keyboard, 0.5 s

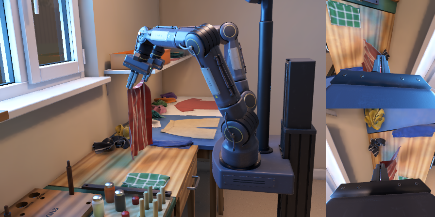R -96 214 1570, -41 91 11, 88 42 -22, 3. L -150 212 1361, -41 91 10, -88 -42 23, 3. Base. Camera 1353, -1 23 97, 100 4 0

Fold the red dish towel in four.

R> d6 f4 z3 L> d6 f5 z2
